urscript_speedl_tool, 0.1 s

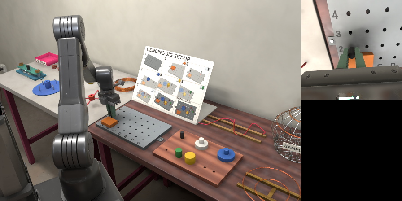R -262 836 1329, 0 100 0, 75 0 -66, 15. Base. Camera 881, -4 50 86, 100 8 0

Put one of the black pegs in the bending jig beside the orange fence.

speedl(in_tool([-0.001, 0.001, 0.022, 0.00, 0.00, 0.00]), a=5)
rq_move(255)
set_base([0.000, 0.000, 0.00])
